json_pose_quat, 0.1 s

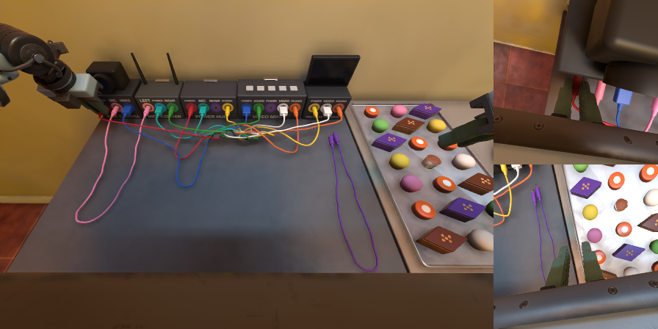R 411 -347 186, 35 1 -94, 0 -100 -1, 19. L 642 417 55, 34 0 -94, -1 -100 0, 11. Base. Head 0 55. Camera 189 0 431, 57 0 -82, 0 -100 0
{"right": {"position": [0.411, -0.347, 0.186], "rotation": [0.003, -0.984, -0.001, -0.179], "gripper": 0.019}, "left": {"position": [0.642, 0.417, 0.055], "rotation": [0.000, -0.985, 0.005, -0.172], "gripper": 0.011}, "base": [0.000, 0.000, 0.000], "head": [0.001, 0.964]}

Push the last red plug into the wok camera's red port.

{"right": {"position": [0.426, -0.339, 0.175], "gripper": 0.024}, "left": {"position": [0.642, 0.418, 0.055], "rotation": [0.000, -0.983, 0.005, -0.181], "gripper": 0.026}, "base": [0.000, 0.000, -0.001], "head": [0.001, 0.963]}
